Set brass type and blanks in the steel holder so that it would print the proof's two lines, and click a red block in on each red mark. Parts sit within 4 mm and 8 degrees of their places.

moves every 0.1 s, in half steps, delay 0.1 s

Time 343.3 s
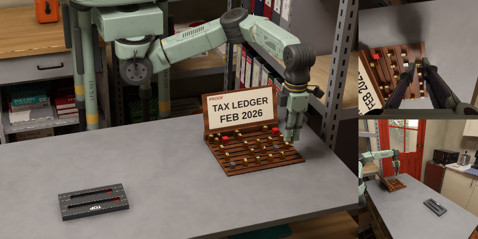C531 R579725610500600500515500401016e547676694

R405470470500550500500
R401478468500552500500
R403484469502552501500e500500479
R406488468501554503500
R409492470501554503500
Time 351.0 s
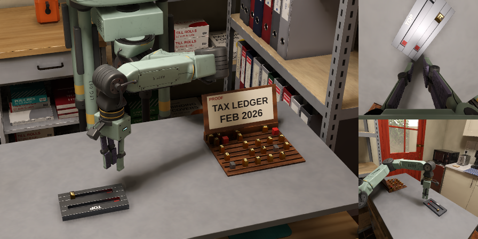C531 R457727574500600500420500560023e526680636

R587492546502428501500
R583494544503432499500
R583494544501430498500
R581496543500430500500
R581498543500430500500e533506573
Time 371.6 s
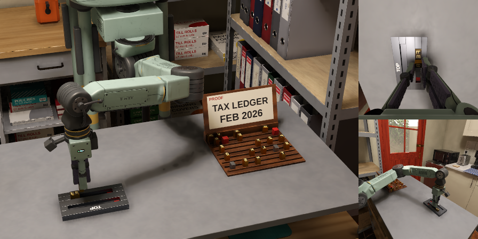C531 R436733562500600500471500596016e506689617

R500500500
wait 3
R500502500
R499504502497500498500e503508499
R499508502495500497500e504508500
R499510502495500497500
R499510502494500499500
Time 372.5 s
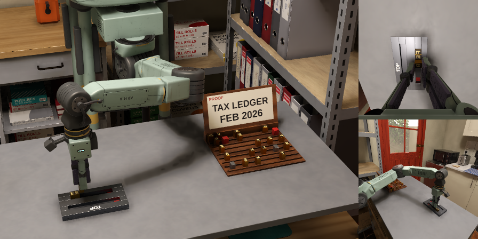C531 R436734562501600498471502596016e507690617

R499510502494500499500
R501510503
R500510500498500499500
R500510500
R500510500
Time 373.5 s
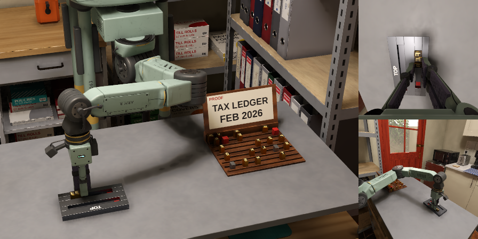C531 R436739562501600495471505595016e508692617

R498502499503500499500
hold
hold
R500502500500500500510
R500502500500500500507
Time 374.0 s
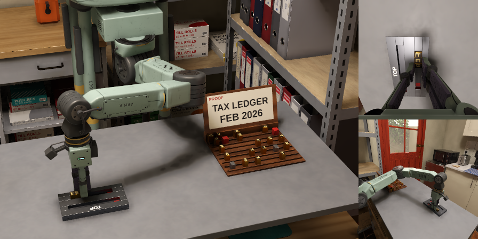C531 R436740562501600497471503596016e507693617

hold
hold
hold
hold
R502480501
R505462503500496500500
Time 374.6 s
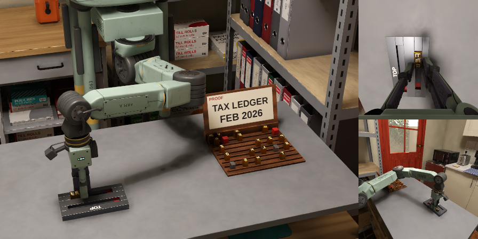C531 R436740562501600497471503596023e508693617

R525458512499484502500
R552464522499470502500
R581468531502458501500
R593472538502450501500
R600480542501442503500
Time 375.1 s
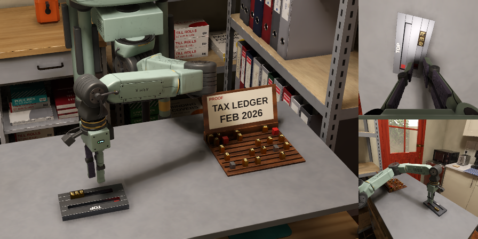C531 R449730567501600497448503585023e515688623

R602484543501436503500
R605486545502432501500
R604488544502430501500
R600492542502430501500
R601494540502428501500e548496579
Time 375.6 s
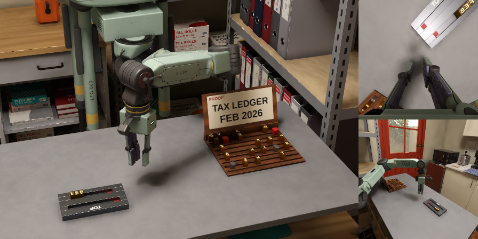C531 R474726578501600497411502546023e534684644

R601494540502428501500
R600494542501426503500
R597494540502428501500
R595496539502428501500
R595498539502428501500
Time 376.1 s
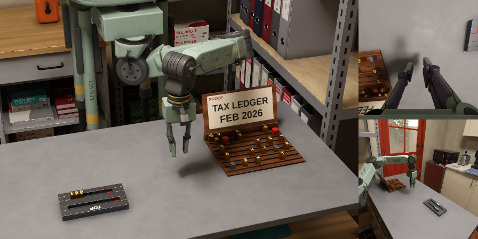C531 R501724589500600498402500481023e545682667

R598500541502428501500
R598500541502426501500
R598500541502426501500
R600502542503428499500
R604504544501428498500
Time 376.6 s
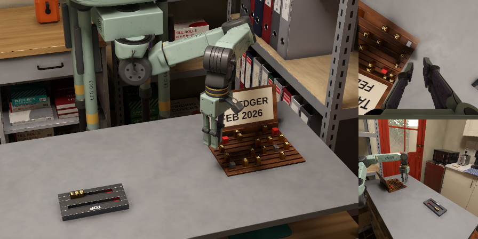C531 R529724601500600499441499419023e548679687

R603504541500432500500
R604508544500434500500e501506548
R602510543503438499500
R604514544503440499500
R595518539501446498500
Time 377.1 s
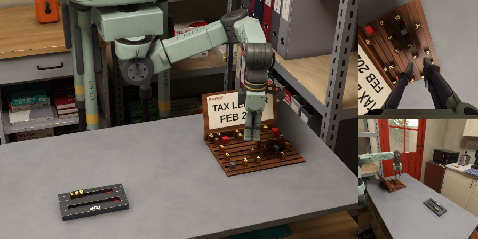C531 R557726613499600500499500400023e548679701

R580524533500456500500
R558530523500470500500
R533532514501482498500
R515530506501490498500
R503522502
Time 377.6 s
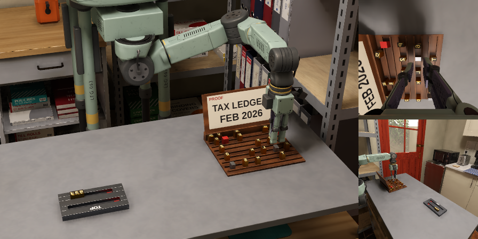C531 R573733620499600500529500404023e549682706

hold
hold
hold
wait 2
R500502500
R500506500500502500500
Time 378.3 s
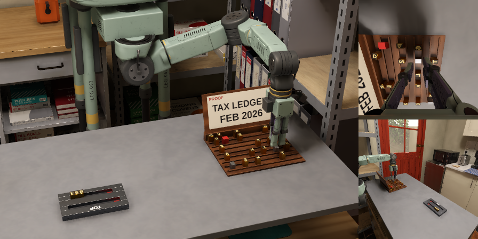C531 R573735620500600500530500405023e549683706

R500510500500504500500
R500510500
R500510500
R500510500
R500510500
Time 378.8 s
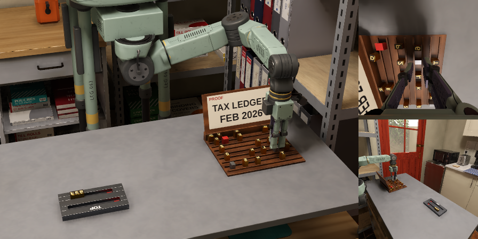C531 R573738620500600500529500404023e549684706

R500508500
R500508500
R500510500
R500510500
R500506500
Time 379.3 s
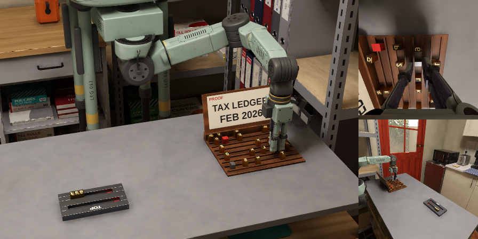C531 R573740620500600500529500404023e550685707

R500504500
hold
R500500500500500500490
R500500500
hold
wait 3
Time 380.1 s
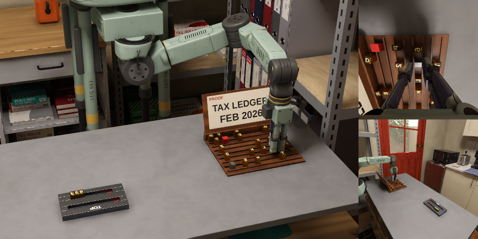C531 R573741620500600500529500404023e550685707

hold
hold
hold
hold
R500482500500500500492
R498464499
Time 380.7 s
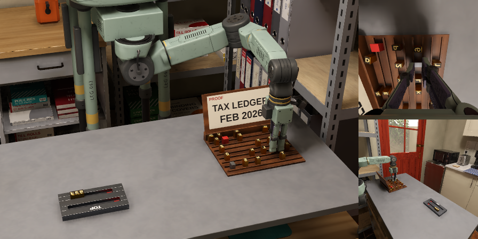C531 R573741620500600500529500404016e550685707

R491450495500506500500
R482448492500514500504
R455456482500526500500
R430466470500536500500
R415476464500548500500
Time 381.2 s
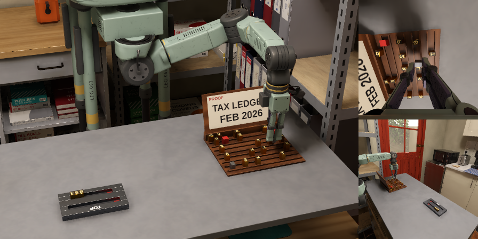C531 R570731619500600500522500402016e548680705

R408480460500554500500
R401484459500560500500
R402488459500564500500e505506455
R402490457499566502500
R404492458501566503500
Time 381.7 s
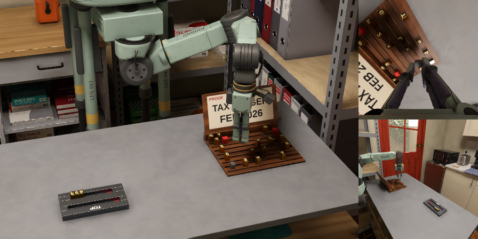C531 R543725607501600500467500405016e548678696

R403494460502568501500
R407494462500568500500
R408496460499570502500
R411498462499568502500
R409498461499568502500
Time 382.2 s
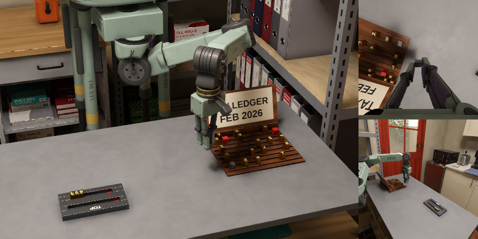C531 R518723596500600500418501443016e548680680

R411498462500568500500
R409500461500570500500
R411502462500568500500
R411502462499568502500
R408502460499568502500
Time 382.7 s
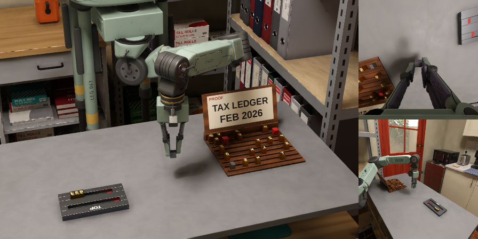C531 R496723587501600500400501497016e542681660

R404504458499568502500
R403504460500568500500
R403506460500568500500e443516418
R403510460499564502500
R402514459499560502500
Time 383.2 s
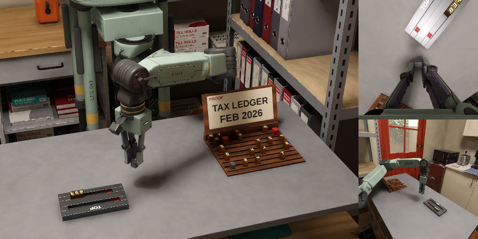C531 R469724575501600501422500562016e529684638

R403514460497558501500
R411516462497552501500
R426520468499542502500
R446524477500530500500
R465524485498520499500
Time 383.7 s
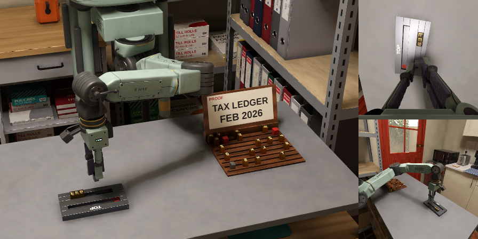C531 R444728565500600501461499592016e512688621

R482522492497510501500
R492518498499504502500
R500510500
hold
hold
